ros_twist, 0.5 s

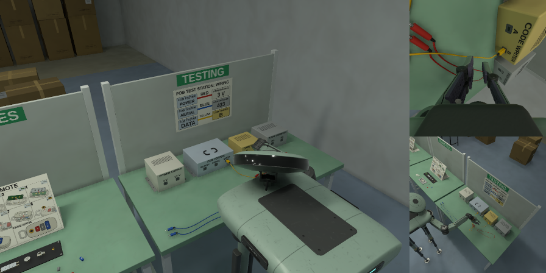R 733 -491 902, 46 -48 -75, 79 -16 59, 18. Base. Camera -446 599 1966, 75 -43 -50, -51 -86 -2

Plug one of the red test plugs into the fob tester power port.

twist: {linear: {x: -0.059, y: 0.021, z: 0.006}, angular: {x: 0.45, y: 0.76, z: 0.63}}
gripper: {position: 0.018}
cmd_vel: {linear: {x: 0.000, y: 0.000}, angular: {z: 0.000}}
